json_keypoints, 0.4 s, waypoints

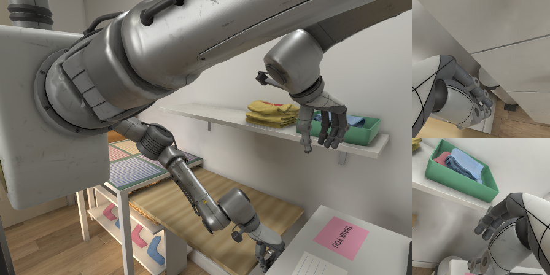R 500 -386 1131, 18 0 -98, 92 -34 16, 39, tips 14 23 134, 25 78 135, 7 78 136, -11 79 132. L 483 -311 718, 1 0 -100, -62 78 0, 0, tips 18 -46 133, 25 -57 136, 6 -54 135, -11 -56 132. Base. Camera -69 -563 1299, 70 66 -29, 69 -72 2
{"right": {"points": [478.7, -385.8, 1249.0, 472.5, -375.7, 1126.0, 526.9, -396.0, 1135.7], "thumb": [14.0, 23.1, 134.3], "index": [25.0, 78.2, 135.5], "middle": [6.8, 78.0, 135.6], "ring": [-11.5, 78.6, 131.6]}, "left": {"points": [482.3, -311.2, 838.3, 476.7, -303.2, 718.3, 489.1, -318.9, 718.3], "thumb": [17.8, -45.6, 133.3], "index": [25.2, -56.7, 136.0], "middle": [6.0, -54.2, 135.0], "ring": [-11.0, -55.8, 131.5]}, "base": [0.0, 0.0, 0.000]}

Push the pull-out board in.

{"right": {"points": [478.7, -385.4, 1249.1, 472.4, -375.5, 1126.0, 527.0, -395.8, 1135.8], "thumb": [14.3, 23.3, 134.3], "index": [24.9, 77.5, 135.5], "middle": [6.8, 78.1, 135.6], "ring": [-11.4, 78.4, 131.5]}, "left": {"points": [481.5, -288.2, 838.8, 475.8, -280.2, 718.8, 488.2, -295.9, 718.8], "thumb": [18.4, -46.8, 132.0], "index": [24.5, -54.3, 135.1], "middle": [6.0, -54.5, 135.1], "ring": [-11.0, -55.9, 131.5]}}
